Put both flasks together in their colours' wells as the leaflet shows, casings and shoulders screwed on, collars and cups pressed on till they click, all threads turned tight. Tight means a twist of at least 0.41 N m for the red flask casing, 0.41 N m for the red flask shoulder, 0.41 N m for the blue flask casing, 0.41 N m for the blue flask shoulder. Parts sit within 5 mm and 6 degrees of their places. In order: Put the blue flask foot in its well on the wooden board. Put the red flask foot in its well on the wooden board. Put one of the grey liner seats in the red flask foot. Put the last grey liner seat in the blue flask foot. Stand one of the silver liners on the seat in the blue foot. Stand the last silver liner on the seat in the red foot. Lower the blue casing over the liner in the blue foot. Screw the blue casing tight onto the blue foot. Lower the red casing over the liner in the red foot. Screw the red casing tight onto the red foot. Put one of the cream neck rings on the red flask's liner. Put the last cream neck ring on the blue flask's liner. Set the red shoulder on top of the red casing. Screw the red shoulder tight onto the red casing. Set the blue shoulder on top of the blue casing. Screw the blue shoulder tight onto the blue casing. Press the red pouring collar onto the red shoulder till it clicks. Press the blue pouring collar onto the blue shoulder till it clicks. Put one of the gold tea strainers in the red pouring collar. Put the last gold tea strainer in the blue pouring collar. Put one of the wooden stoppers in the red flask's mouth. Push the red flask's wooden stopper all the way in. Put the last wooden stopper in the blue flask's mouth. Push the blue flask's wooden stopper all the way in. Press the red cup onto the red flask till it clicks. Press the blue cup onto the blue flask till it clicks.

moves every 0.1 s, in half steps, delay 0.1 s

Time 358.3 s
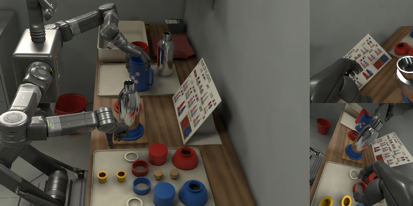C535 R467749533500600500535500594036t515521624i523572625m506572625r490540566l478539560e390693483 L489719641518598497402518510070t515496625i521410626m504411626r488410622l473409609e442684723

L533496609500486500500e446506564
L535496611500484502500
L535494609500486500500
L535494611500486500500
L535496611502486500500
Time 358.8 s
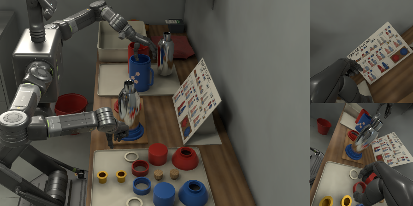C535 R467749533500600500535500594036t515521624i523572625m506572625r490540566l478539560e390693483 L498718669518598500402518498070t515496625i521410626m504411626r488410622l473410609e428687739

L537494612500484500500
L535496611500486500500e457504528
L535496609500486500500e462502525
L535494609502486498500e466504521
L535496609500486498500e473506516
